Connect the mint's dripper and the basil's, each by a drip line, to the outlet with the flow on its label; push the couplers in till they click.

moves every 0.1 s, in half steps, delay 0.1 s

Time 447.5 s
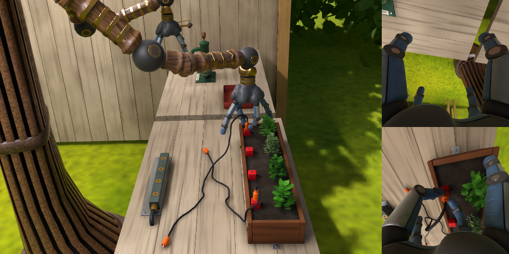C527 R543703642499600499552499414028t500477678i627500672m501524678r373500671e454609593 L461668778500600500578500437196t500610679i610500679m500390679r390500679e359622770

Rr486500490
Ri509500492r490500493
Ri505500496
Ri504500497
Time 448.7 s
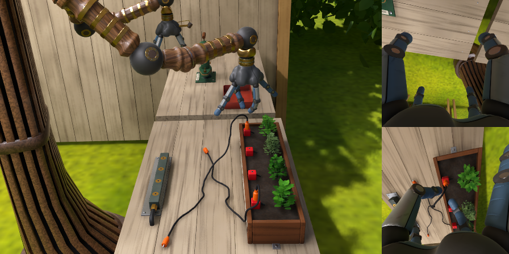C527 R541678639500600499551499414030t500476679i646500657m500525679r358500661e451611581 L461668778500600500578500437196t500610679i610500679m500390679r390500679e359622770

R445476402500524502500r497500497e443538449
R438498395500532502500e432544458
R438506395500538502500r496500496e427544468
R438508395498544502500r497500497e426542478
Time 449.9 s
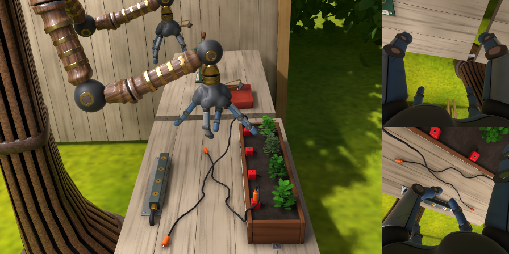C527 R503675572501600501452501413030t500476679i646500657m500525679r363500665e401636576 L461668778500600500578500437196t500610679i610500679m500390679r390500679e359622770

R436508395498562500500r494500495
R436508395498560500500
R438508395498558502500r495500496
R438508395498556502500r495500496e481502492
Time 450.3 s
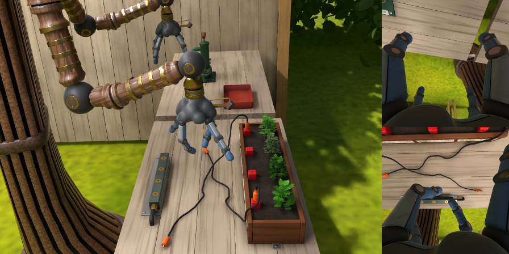C527 R490677549502600501417502444030t500476679i646500657m500525679r360500663e394638579 L461668778500600500578500437196t500610679i610500679m500390679r390500679e359622770

R438508395498554502500r495500496
R438508395500550502500r497500497
R439510399500546502500
R441520401498542502500
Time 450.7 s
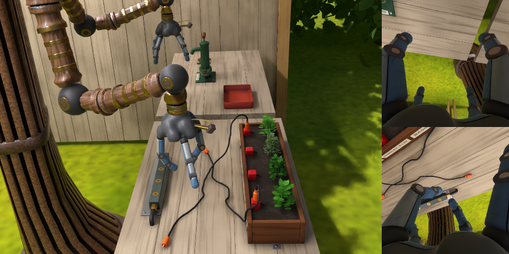C527 R477679526501600501402501481030t500476679i646500657m500525679r355500659e390638576 L461668778500600500578500437196t500610679i610500679m500390679r390500679e359622770

R448538410498536502500
R460568433498528500500
R474596460498518500500
R489612485
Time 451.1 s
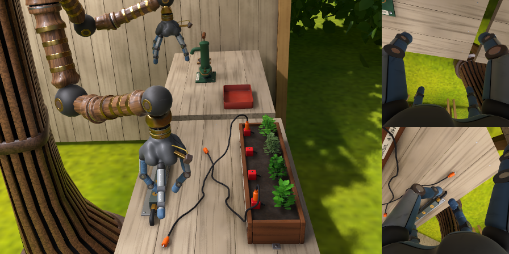C527 R467691508500600501400500507030t500476679i646500657m500525679r354500658e389638575 L461668778500600500578500437196t500610679i610500679m500390679r390500679e359622770

R498612498
R498602504
R498586504
R498566502
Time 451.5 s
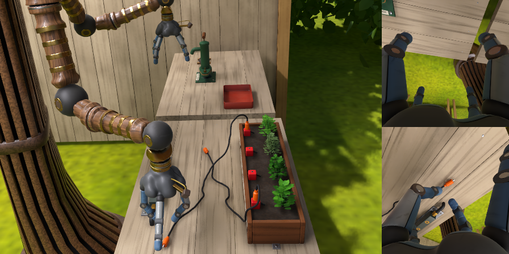C527 R466717507499600501400499508030t500476679i646500657m500525679r354500658e389638576 L461668778500600500578500437196t500610679i610500679m500390679r390500679e359622770

R498544502498500498500
R500520502
hold
hold
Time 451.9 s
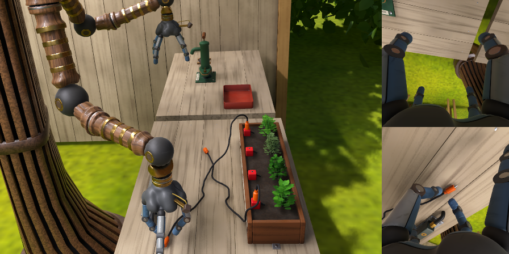C527 R466723507500600500400500509030t500476679i646500657m500525679r354500658e389638576 L461668778500600500578500437196t500610679i610500679m500390679r390500679e359622770

hold
hold
hold
R498500502
hold
